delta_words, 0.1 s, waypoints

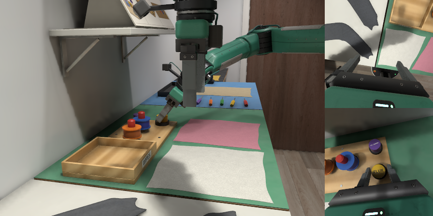R -6 272 969, -58 80 15, 26 0 97, 49. L 56 99 507, 0 100 0, 24 0 97, 110. Base. Camera 313, 0 24 97, 100 2 0

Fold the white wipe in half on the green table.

R right 18 up 22 near 7 tipaway 0 L right 12 down 13 away 8 close 12 B500501500
